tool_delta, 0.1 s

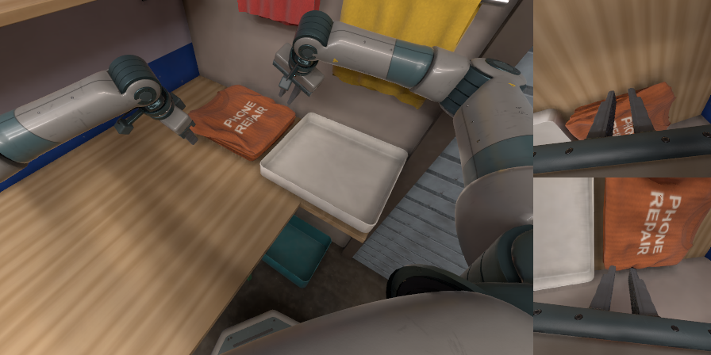R 64 424 652, -12 86 50, -75 -41 52, 24. L -227 469 514, 6 91 42, -80 -21 57, 24. Base. Head -20 52. Camera 1405, 0 79 61, 100 0 0

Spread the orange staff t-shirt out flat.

R500500500 L510532510503500499500 B500500500
